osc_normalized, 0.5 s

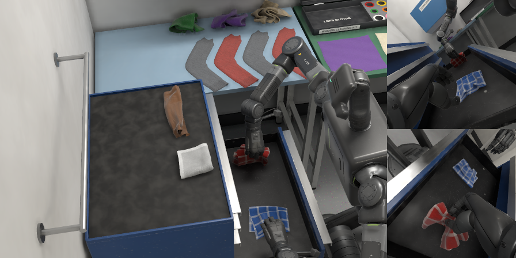R 299 -333 667, 0 -29 -96, 0 96 -29, 2, tips 16 35 124, 21 53 126, 4 52 125, -12 47 122, -27 49 109. L 322 82 691, 1 -50 -86, -1 86 -50, 43, tips 15 -18 125, 21 -75 125, 4 -75 125, -12 -76 122, -28 -78 109. Base. Camera 649 1051 2286, -5 -70 -72, -99 13 -6

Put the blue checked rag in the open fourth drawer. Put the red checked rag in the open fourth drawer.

[-0.046, 0.207, -0.052, -0.093, -0.005, 0.000, 1.00, 0.000, 0.000, 0.000, 0.000, 0.000, 0.000, 0.000, 0.000, 0.000, 0.000, 0.000, 0.000, 0.000, 0.000, 0.000, 0.000, 0.000, 0.000, 0.000, 0.000, 0.000, 0.11, 0.000, 0.000, 0.000, 0.000, 0.000, 0.000, 0.000, 0.000, 0.000, 0.000, 0.000, 0.000, 0.000, 0.000, 0.000, 0.000, 0.000, 0.000]
